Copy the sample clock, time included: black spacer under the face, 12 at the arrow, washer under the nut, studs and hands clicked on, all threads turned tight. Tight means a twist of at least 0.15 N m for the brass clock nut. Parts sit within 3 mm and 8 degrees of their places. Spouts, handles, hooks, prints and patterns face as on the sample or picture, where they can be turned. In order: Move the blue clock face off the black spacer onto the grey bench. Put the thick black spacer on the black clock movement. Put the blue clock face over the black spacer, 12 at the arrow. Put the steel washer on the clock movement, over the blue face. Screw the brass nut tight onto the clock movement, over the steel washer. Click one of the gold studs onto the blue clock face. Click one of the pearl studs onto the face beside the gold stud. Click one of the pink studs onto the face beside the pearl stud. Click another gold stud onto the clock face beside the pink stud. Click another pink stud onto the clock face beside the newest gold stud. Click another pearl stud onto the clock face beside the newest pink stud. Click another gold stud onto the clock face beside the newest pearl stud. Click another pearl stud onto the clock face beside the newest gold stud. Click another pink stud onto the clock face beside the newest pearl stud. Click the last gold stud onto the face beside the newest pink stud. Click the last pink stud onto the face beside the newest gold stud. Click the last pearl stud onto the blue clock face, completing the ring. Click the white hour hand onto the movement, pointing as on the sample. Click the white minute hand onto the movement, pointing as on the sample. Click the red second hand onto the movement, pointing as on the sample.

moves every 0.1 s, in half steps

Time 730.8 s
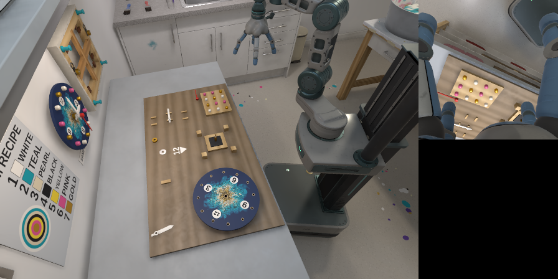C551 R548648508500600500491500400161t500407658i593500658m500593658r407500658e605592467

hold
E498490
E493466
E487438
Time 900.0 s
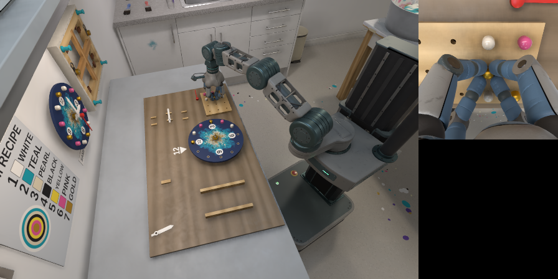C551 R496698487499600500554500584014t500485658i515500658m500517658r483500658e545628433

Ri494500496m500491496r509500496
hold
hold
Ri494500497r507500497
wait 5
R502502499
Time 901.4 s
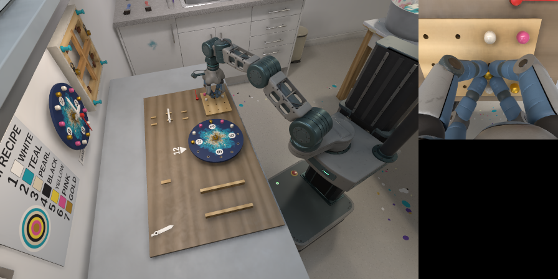C551 R497693486500600500554500584011t500486658i514500657m500516657r484500657e545626433

R518462447
R531476418
R538484400
R540486399m500494497
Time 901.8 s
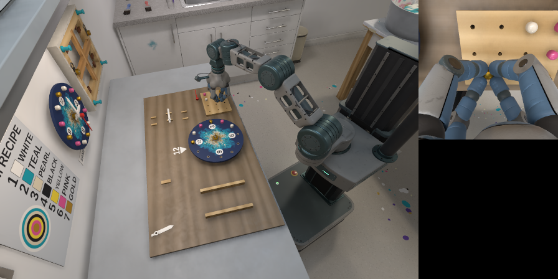C551 R504688469499600501554500584011t500486658i514500657m500516657r484500657e553618419

R539486402t500505498i494500497m500493497r507500497e552468421
R538486400m500492497
R537486398
R536488400
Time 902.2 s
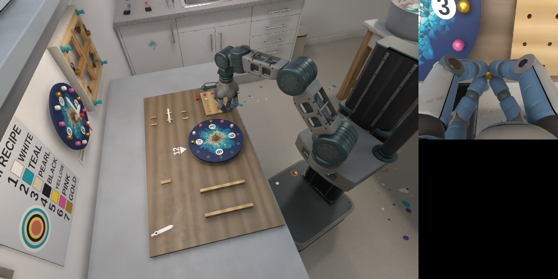C551 R512685448499600501554500584011t500486658i514500657m500516658r484500657e564610402

R539490402m500492496
R538492400
R537492402
R532494410
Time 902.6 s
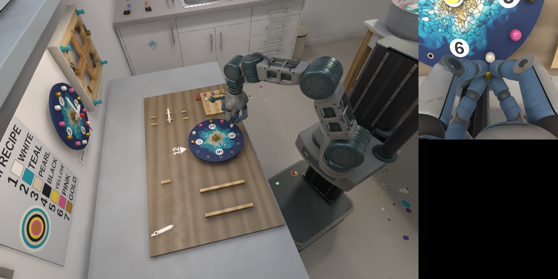C551 R520683427499600501555500584011t500486658i514500657m500516657r484500657e577603389

R528496430
R519496451i495499497m500494497r506499497
R509498474t500504498i496499498m500495497r505499497e516500489
Ri496499498
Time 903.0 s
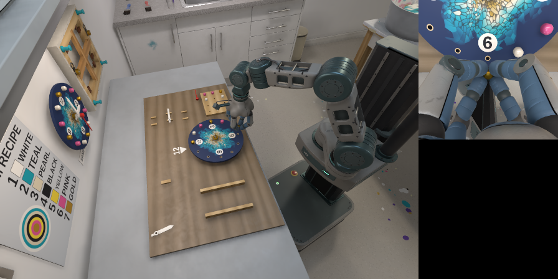C551 R523683418500600501554500584011t500486658i514500657m500516657r484500657e584600382

Ri496499498r505499498
Ri496499498r505499498
hold
R498506501
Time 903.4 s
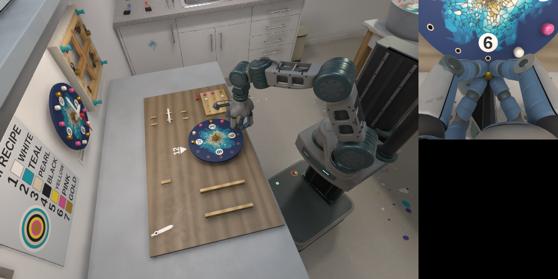C551 R523683418500600500554500584011t500486658i514500657m500516657r484500657e584601383

R496522501
R496534501
R498538501
R500534500
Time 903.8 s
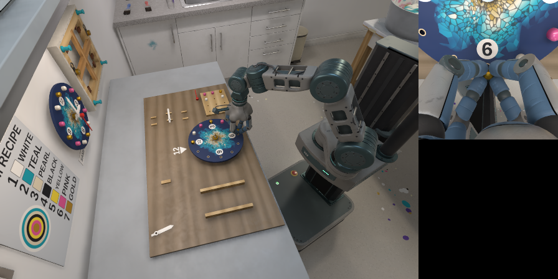C551 R522689418500600500554500584011t500486658i514500657m500516657r484500657e582602384

R500528500
R500518500
R500508500
hold
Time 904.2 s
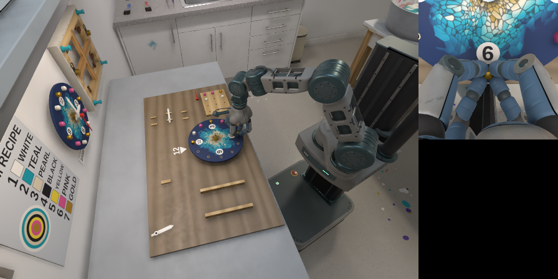C551 R522693418500600500554500584011t500486658i514500657m500516657r484500657e581603384

hold
R500498500t500509495i488499494m500486493r514499493
R500496500t500517490i477499485m500475484r525499484
R500496500t500524485i467499476m500465475r534499475
Rt500523486i469499477m500466476r533499476
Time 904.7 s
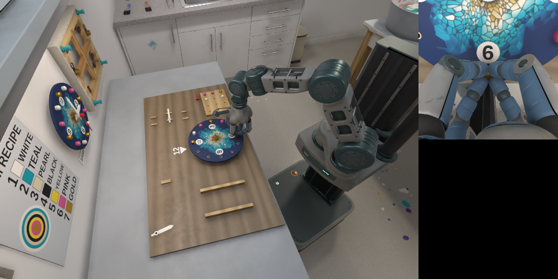C551 R522692418500600500554500584008t500488657i512500656m500515656r486500656e581603384

R498510499t500519489i474499483m500472482r528499482
R496520499t500515492i480499488m500477487r522499487
R493526498t500511495i485499492m500483491r517499491
R493534498t500507497i491499495m500488494r511499494
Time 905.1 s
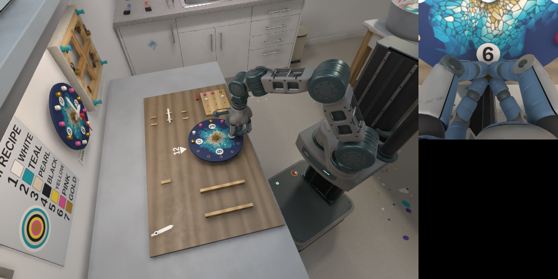C551 R522693418500600501555500584009t500488657i512500656m500515657r485500656e581603384

R491534498t500506497i494500497m500491496r508500496
Rt500504498i496500498m500493497r507500497
hold
hold
R496512499t500502500i497500499m500496499r504500499
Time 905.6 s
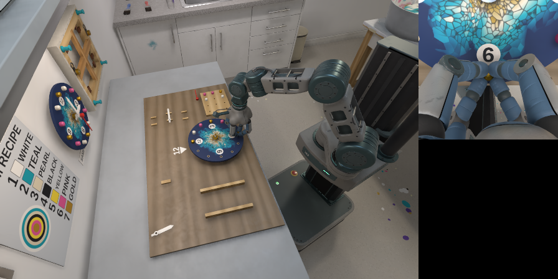C551 R522693418500600501555500584010t500488656i513500656m500516657r484500657e580603384

R499490502t500500501i499500500m500499500r500500501
R498468509t500498500i502500500m500502500r498500500
R496452524t500497499i504500500m500504500r496500500
R491464555t500493499i506500500m500505500e482510526
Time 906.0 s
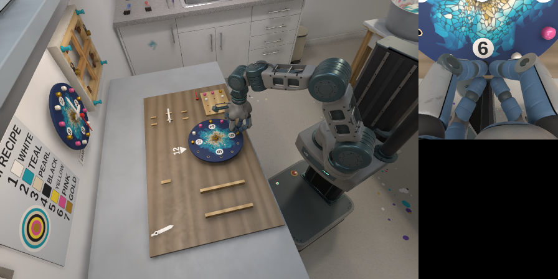C551 R522686422500600500554500584015t500485657i516500656m500519657r482500657e581602384

R481488587t500493500i506500501r496500500
R479502602t500495501i505500501
R478506604m500501500r498500500
R480508604t500499501
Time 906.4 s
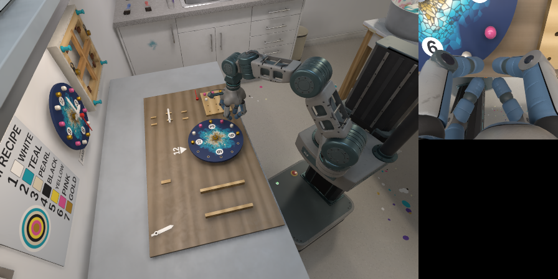C551 R518686440500600500554500584024t500479657i521500657m500521657r479500657e572607395

R480510604500500500500
R480510604
R479512602
R479512602
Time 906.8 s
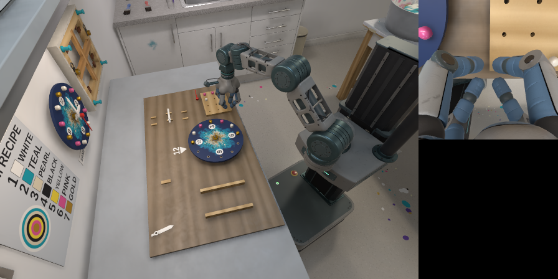C551 R513689464501600500554500584024t500478658i521500657m500521657r478500657e562613410

R480512604e461542576
R481512601
R482514597
R485524577
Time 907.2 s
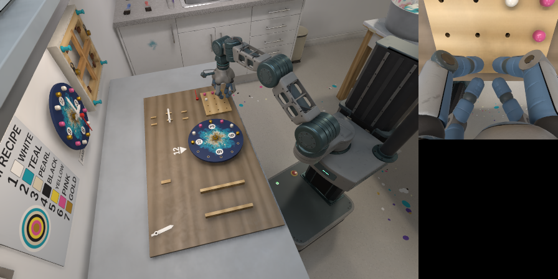C551 R509691485501600500554500584024t500478658i521500657m500521657r478500657e553621426

R490532553
R494534523
R498530507
R500520500
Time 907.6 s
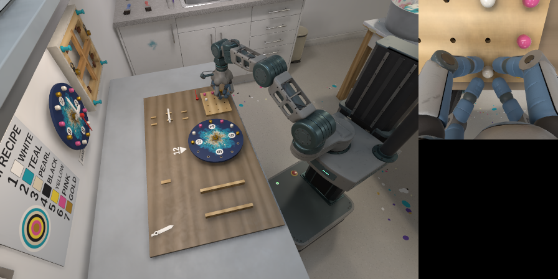C551 R508698490500600500554500584024t500478658i521500657m500521657r478500657e551625433

hold
Rt500499500
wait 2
Rt500504500i496500500m500496500r504500500
R503502497
Rt500505500r504500500
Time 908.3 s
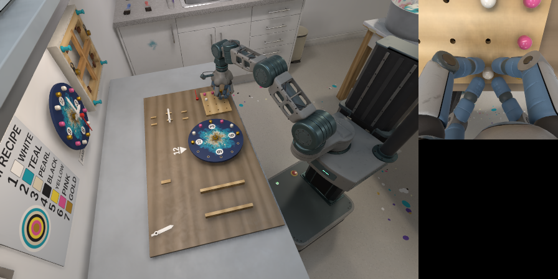C551 R508698490500600500554500584019t500481657i519500657m500519657r481500657e551625432

Rt500505500i496500500m500496500r504500500
Rt500504500i496500500m500496500r504500500
Rt500505500i496500500m500496500r504500500
Rt500499500i501500500m500501500r505500500
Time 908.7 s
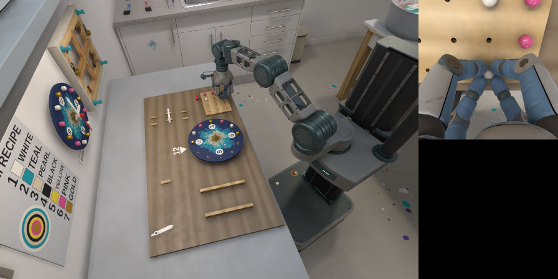C551 R508698489500600500554500584013t500485658i516500658m500517658r485500658e551625432

Rt500502498i496500498m500496498r503500498
Rt500505497i492500496m500491496r507500496
R500502500r506500496
R500490500m500493497
R501478496
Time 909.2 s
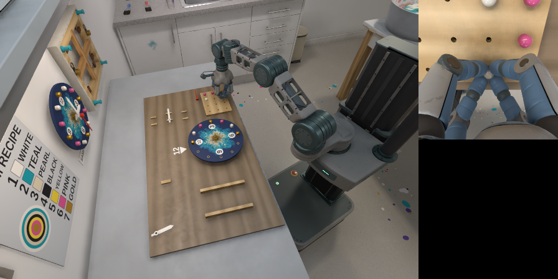C551 R508697489500600500554500584011t500486657i516500657m500516657r485500657e551625432

R503470482
R507470460
R510474433
R514478411
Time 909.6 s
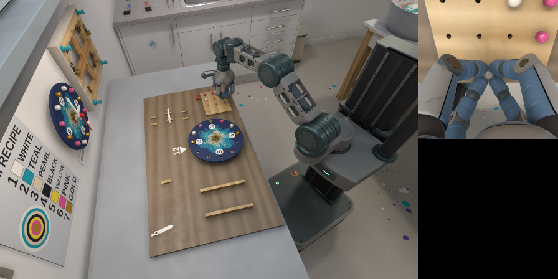C551 R510691479500600500554500584011t500486657i516500657m500516657r485500657e554620425

R517480399e538470421
R518480397e540474422
R517480398
R517480398
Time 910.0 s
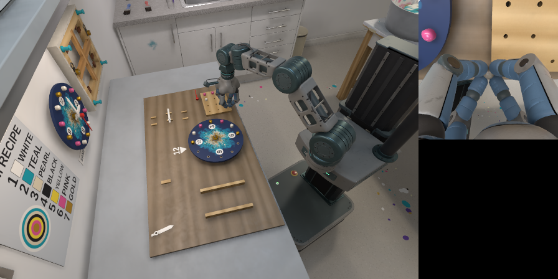C551 R513688460500600500554500584011t500486657i516500657m500516657r485500657e563613409

R516482396
R516484396
R518488395
R518490395
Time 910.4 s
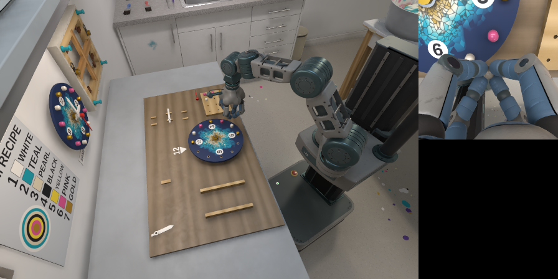C551 R516685438500600500554500584011t500486657i516500657m500516657r485500657e572606394

R516492396
R517494398
R515494400e543488453
R515494406m501492496
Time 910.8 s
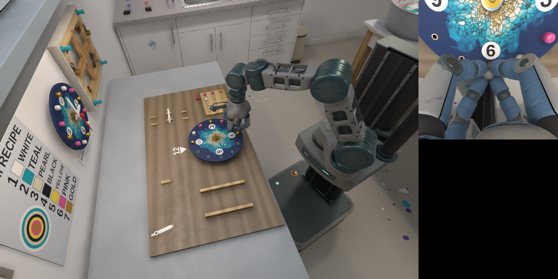C551 R520683414500600500554500584011t500486657i516500657m500516657r485500657e582602383

R512496426
R508498448
R503498474
hold
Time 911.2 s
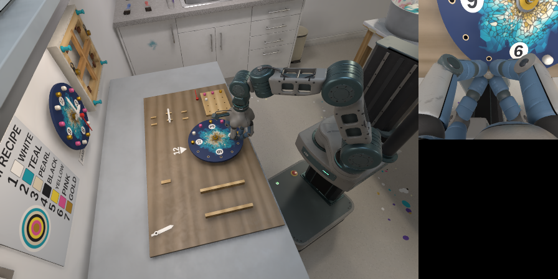C551 R522682405500600500554500584011t500486657i516500657m500515657r485500657e587600377

hold
hold
hold
R501514502
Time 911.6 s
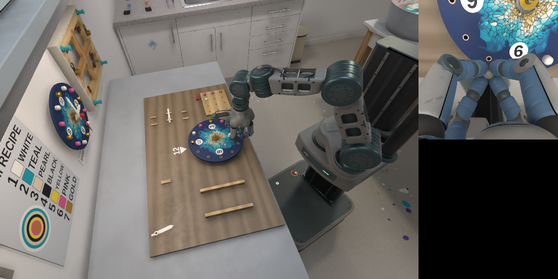C551 R522682405500600500554500584011t500486657i516500657m500515657r485500657e586600377

R501530502
R500538500
R500538500
R502532499
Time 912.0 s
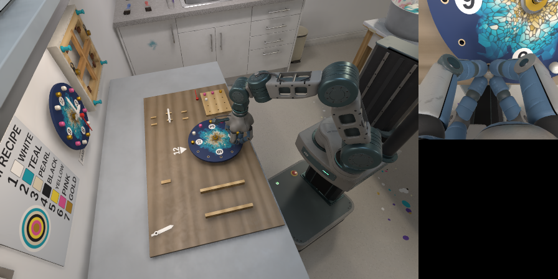C551 R522690405500600500554500584011t500486657i516500657m500515657r485500657e585601378

R502524499
R500512500
hold
hold
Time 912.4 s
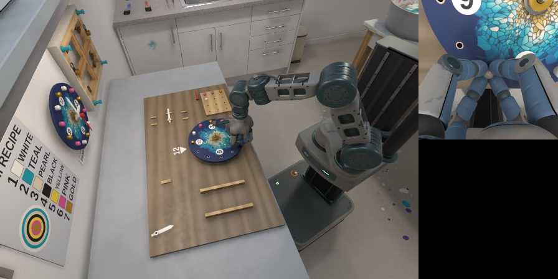C551 R522693405500600500554500584011t500486657i516500657m500515657r485500657e584602379

R500498500t500507497i488500494m501488494r510500495
R500496500t500517490i473500483m501473483r525500484
R498496501t500527481i460500467m501460467r539500469
R498500501t500530477i456500460m501456460r543500462
R496510501t500527481i459500465m501459465r539500467
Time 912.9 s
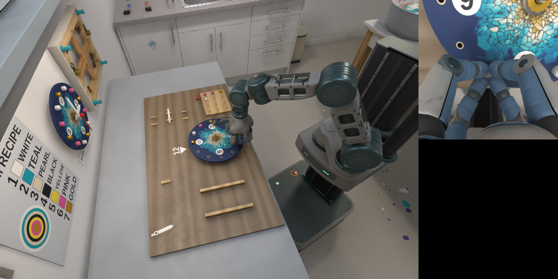C551 R522692405500600500554500584006t500488655i513500656m500513656r488500656e584602379

R496520501t500523485i464500471m501463471r535500473
R494526502t500519489i468500477m501468476r530500478
R494534502t500517490i473500482m500473481r526500482
R492534502t500514493i478500487m500477486r522500487
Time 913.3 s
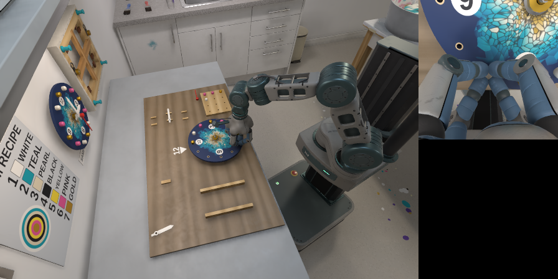C551 R522693405500600500554500584007t500488655i513500656m500514656r487500656e583602379

Rt500510495i483500490m500483490r517500490
Rt500508496i486500492m500485492r514500492
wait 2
R498512501t500504498i493500497m500492497r507500497
R501490502t500501500i500500501m500500501r500500501
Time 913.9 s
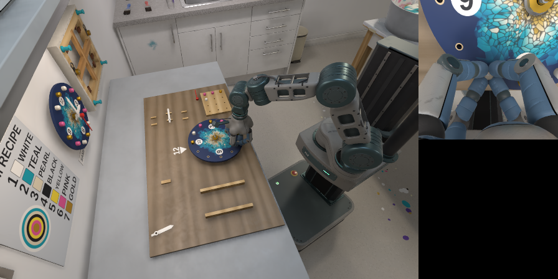C551 R522693405500600500554500584009t500487656i514500656m500515656r486500656e583602379

R499468511t500498500i502500500m500502500r498500500
R494450524t500496500i504500500m500504500r496500500
R485464556t500494501i505500500m500505500r495500500e484508523
R474488584t500494501i505500501m500505501r495500501
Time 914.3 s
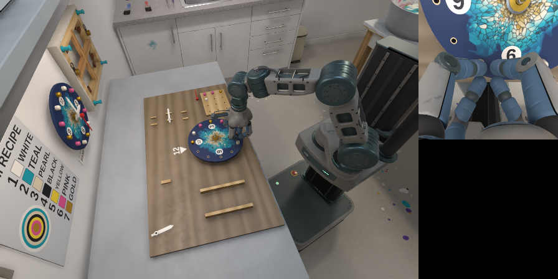C551 R520686411500600500554500584016t500483656i517500656m500518657r482500656e583602380

R471502602t500496501i504500501r496500501
R469502604t500497501
R469502602
R469502602m500501500
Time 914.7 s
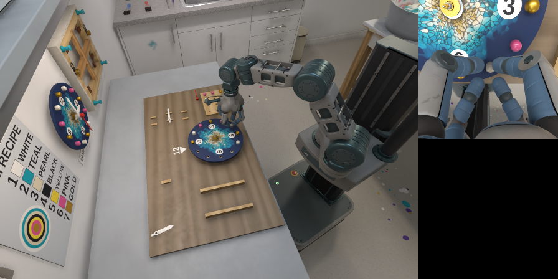C551 R515686429500600500554500584023t500479657i521500657m500521657r479500657e572607392

R469504604i501500500
R471506604
R471508602e449540571
R471510602
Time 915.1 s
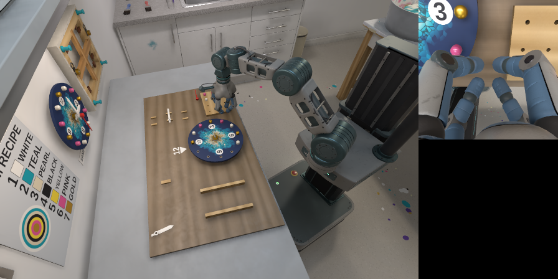C551 R508687454501600500554500584024t500479657i522500657m500522657r479500657e560613406

R471512602
R471512602
R471512602
R471510602
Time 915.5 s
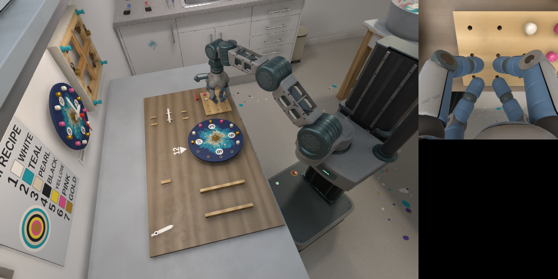C551 R501689475501600500554500584024t500478657i522500657m500522657r479500657e550621423

R471510602
R472514598e465544589
R478524577
R486532552
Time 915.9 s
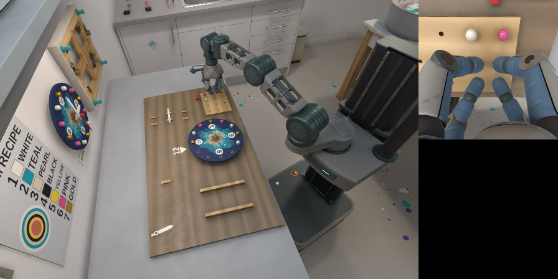C551 R496693495501600499554500584024t500478657i522500657m500522657r479500657e542629440

R491532526
R496532509
R500520500
hold
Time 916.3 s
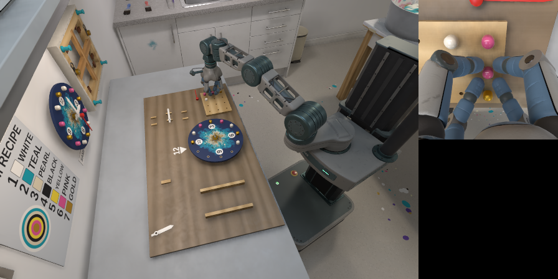C551 R494698498500600500554500584024t500479657i522500657m500522657r479500657e541633444

Rt500499500
hold
Rm500501500
Rt500504500i496500500m500496500r504500500
hold
Rt500504500i496500500m500496500
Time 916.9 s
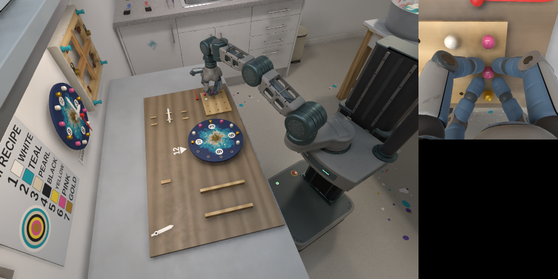C551 R494698498500600500554500584020t500480657i519500657m500519657r481500657e542632443

Rt500505500i496500500m500496500r504500500
Rt500505500i496500500m500496500r504500500
Rt500505500i496500500m500495500r504500500
Rt500501500i499500500m500499500r501500500
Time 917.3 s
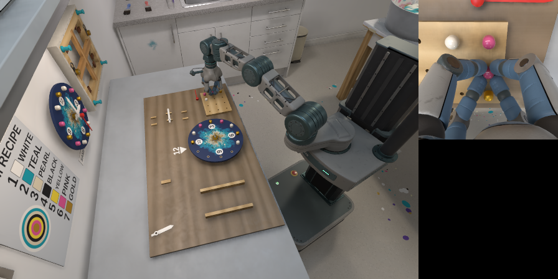C551 R494698498500600500554500584013t500485658i516500658m500516658r484500658e542632444

Rt500503498i495500497m500495497r505500497
Rt500505497i492500496m500492496r508500496
hold
Ri493500497
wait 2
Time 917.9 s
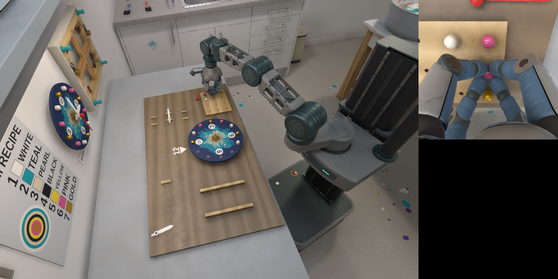C551 R495698498500600500554500584011t500485657i515500657m500515657r485500657e542632443

hold
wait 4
R500496500
R499484498
R501468496
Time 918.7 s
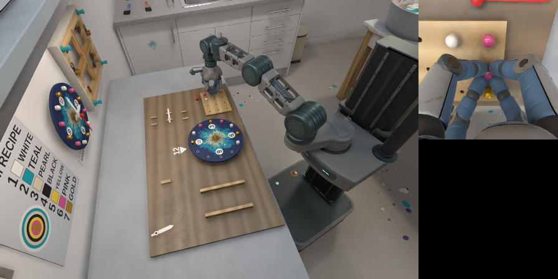C551 R494696498500600500554500584011t500485657i515500657m500515657r485500657e542632444

R502454487e504468493
R509458464e512458470
R513470430
R518482403
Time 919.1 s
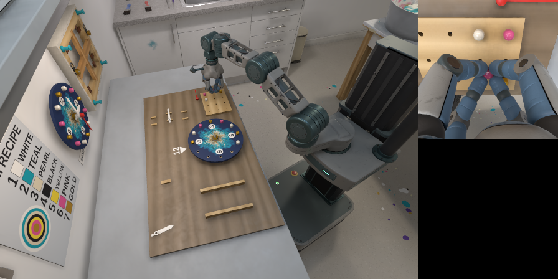C551 R496689488500600500554500584011t500485657i515500657m500515657r485500657e544624437

R520486395
R520488396
R520488396
R520488396
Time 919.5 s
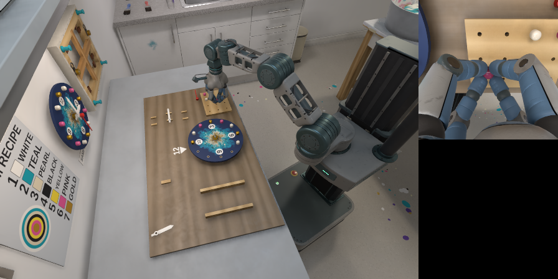C551 R501686466500600500554500584011t500485657i515500657m500515657r485500657e552616418

R520488396
R520490396
R520492396
R520492396e543480434
